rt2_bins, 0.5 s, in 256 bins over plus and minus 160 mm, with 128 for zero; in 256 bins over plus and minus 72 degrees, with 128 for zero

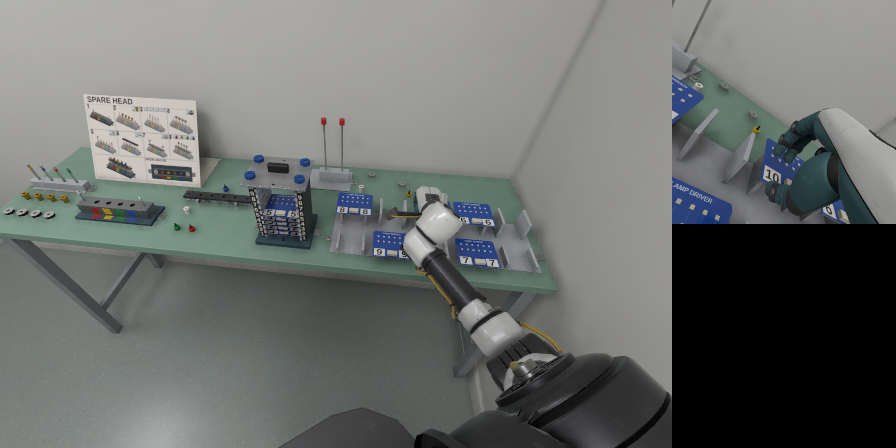R 515 -546 120, 33 -25 -91, 72 -55 42, 28, tips 15 25 125, 24 68 126, 7 68 125, -10 40 66, -21 39 60. Base. Head -28 45. Camera 66 -42 713, 62 -33 -71, -47 -88 0

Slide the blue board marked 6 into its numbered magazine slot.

0 110 84 131 135 137 130 180 128 128 128 128 128 128 128 128 128 128 128 128 128 128 128 128 128 128 128 128
